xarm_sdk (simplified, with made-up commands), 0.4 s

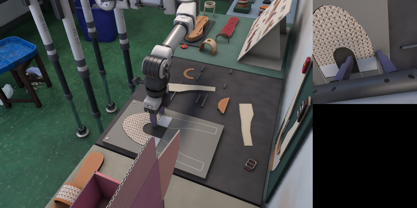R 694 -273 808, -1 0 -100, -24 97 0, 59. Base. Camera 1099 -760 1485, -46 55 -69, 80 60 -5
arm.set_servo_cartesian([693.5, -272.9, 808.1, 179.8, -0.6, -166.3])
arm.set_gripper_position(459)
base.move(0.0, 0.0, 0.0)

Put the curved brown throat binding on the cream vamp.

arm.set_servo_cartesian([687.6, -254.4, 847.5, 180.3, -4.5, -158.4])
arm.set_gripper_position(235)
base.move(-0.1, -0.3, 0.0)
